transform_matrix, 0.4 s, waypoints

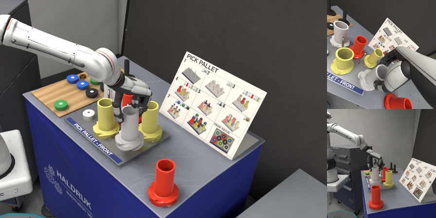R 559 -69 207, 0 -1 -100, 94 34 -1, 57, tips 21 26 176, 34 104 178, 9 105 177, -14 60 79, -31 60 72. Base. Camera 166 -1123 1053, 36 72 -59, 91 -41 6
matrix: -0.345 0.939 -0.004 0.559 0.939 0.345 -0.013 -0.069 -0.011 -0.008 -1.000 0.207; gripper: 0.057; thumb: 0.021 0.026 0.176; index: 0.034 0.104 0.178; middle: 0.009 0.105 0.177; ring: -0.014 0.060 0.079; little: -0.031 0.060 0.072
base: 0.000 0.000 0.000

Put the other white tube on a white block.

matrix: -0.347 0.938 -0.001 0.559 0.938 0.347 -0.004 -0.030 -0.004 -0.003 -1.000 0.189; gripper: 0.042; thumb: 0.024 0.059 0.168; index: 0.032 0.087 0.175; middle: 0.009 0.088 0.172; ring: -0.015 0.060 0.079
